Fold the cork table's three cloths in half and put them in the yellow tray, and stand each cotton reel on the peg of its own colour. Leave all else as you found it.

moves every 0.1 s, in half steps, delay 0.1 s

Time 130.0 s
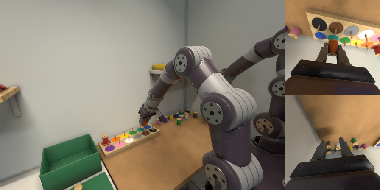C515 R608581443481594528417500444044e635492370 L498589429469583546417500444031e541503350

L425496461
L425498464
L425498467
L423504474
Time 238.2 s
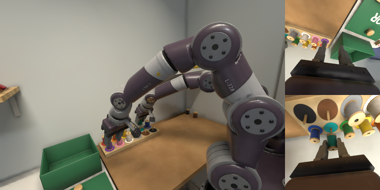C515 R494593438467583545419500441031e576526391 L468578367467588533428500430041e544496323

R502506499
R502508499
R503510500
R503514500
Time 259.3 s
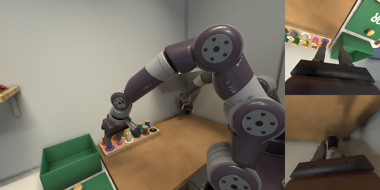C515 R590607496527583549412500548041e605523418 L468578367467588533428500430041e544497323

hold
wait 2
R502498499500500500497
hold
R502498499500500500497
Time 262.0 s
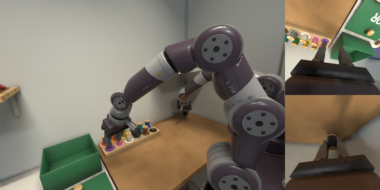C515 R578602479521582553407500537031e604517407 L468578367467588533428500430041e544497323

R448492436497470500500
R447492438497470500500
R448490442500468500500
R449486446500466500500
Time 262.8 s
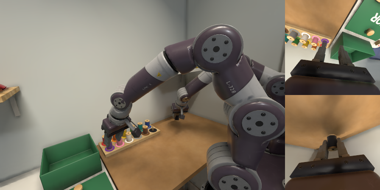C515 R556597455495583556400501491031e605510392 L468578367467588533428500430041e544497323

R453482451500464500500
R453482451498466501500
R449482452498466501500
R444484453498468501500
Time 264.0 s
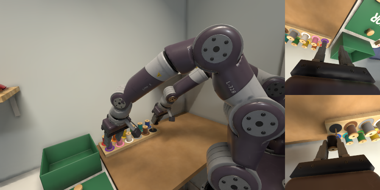C515 R517592433468583546419501441031e594511386 L468578367467588533428500430041e544497323

R484504503498500501500
hold
hold
R503498500
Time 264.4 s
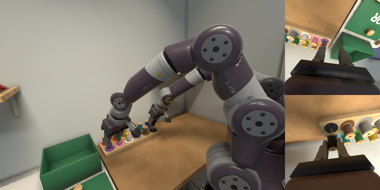C515 R514593434468583545419501441031e590513387 L468578367467588533428500430041e544497323

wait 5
R504498499
hold
hold
hold
R502498499
R502500496
R502502496
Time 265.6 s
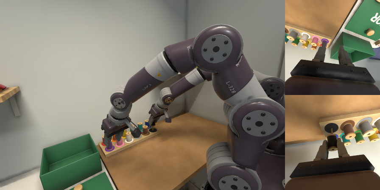C515 R514593434468583545419501441031e591513387 L468578367467588533428500430041e544497323

R503504497
R502506499
R503508500
R503510500
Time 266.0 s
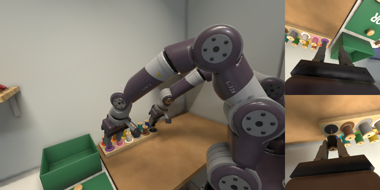C515 R514594433468583545419501441031e590514387 L468578367467588533428500430041e544497323

R504514499
R503516500
R503516500
R503516500
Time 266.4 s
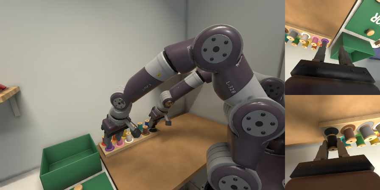C515 R514598433468583545419500441031e589515387 L468578367467588533428500430041e544497323

R504516499
R503512500
R503506500
R503502500
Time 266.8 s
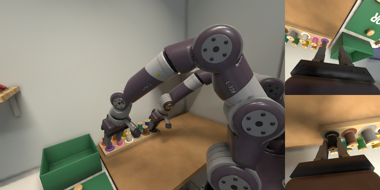C515 R514601433468583545419500441031e588517387 L468578367467588533428500430041e544497323

hold
hold
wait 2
R503498500500500500511
hold
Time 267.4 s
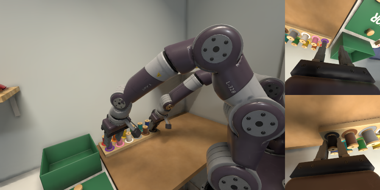C515 R514602433468583545419500441031e588517387 L468578367467588533428500430041e544497323

hold
hold
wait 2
R506484492
R511466485
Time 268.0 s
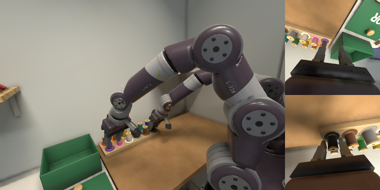C515 R514602433468583545419501441042e588517387 L468578367467588533428500430041e544497323

R517450477
R522442473
R528446465
R532456460
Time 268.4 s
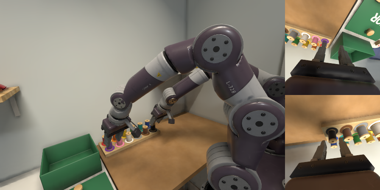C515 R518591428467583545419500441042e594511384 L468578367467588533428500430041e544497323

R528468465
R522480476
R514492488
hold
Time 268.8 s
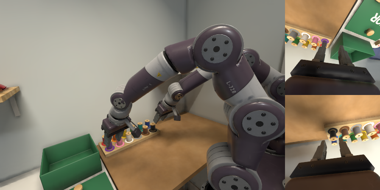C515 R523585422467583545419500441042e601506380 L468578367467588533428500430041e544497323

hold
hold
R513492494500500500540 L503498500500500500540
R527486488500500500540 L503498500500500500540
R541478483500500500540 L503498500500500500538
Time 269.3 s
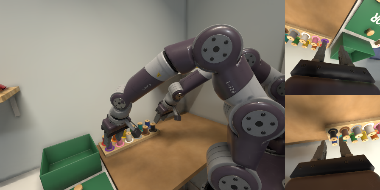C515 R524585422468583545419501441051e602506379 L468578367467588533428500430056e544497323

R550474481500500500514
R553472479
R554474477
R551476480e546474487 Le500502500
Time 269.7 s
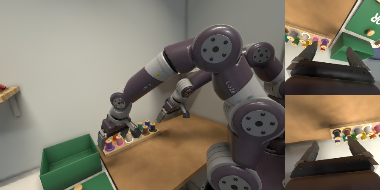C515 R533580418467583545419500441094e612501376 L468578367467588533428500430094e544497323

R545480482e541474489 Le502504499
R535484486e530482493 L502498499e502504499
R525488489e523490493
R515492496e512494498 Le500502500
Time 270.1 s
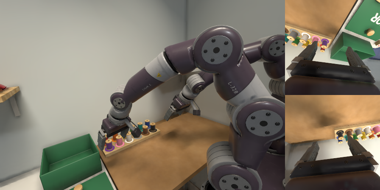C515 R542576414467583545419500441094e621497374 L468578367467588533428500430094e544497323

hold
hold
hold
hold
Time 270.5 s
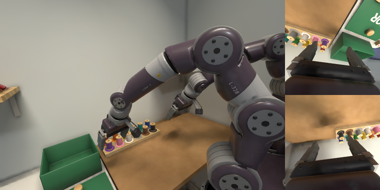C515 R544575413468583545419501441094e623496373 L468578367467588533428500430094e544497323

hold
hold
hold
hold
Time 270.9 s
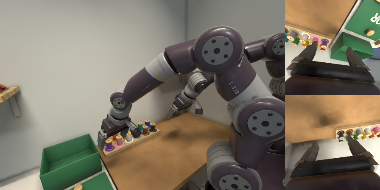C515 R544575413468583545419501441094e622496373 L468578367467588533428500430094e545497323

hold
hold
hold
hold
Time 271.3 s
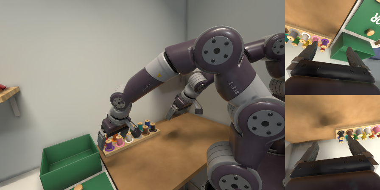C515 R544575413468583545419501441094e622496374 L468578367467588533428500430094e545497323

done
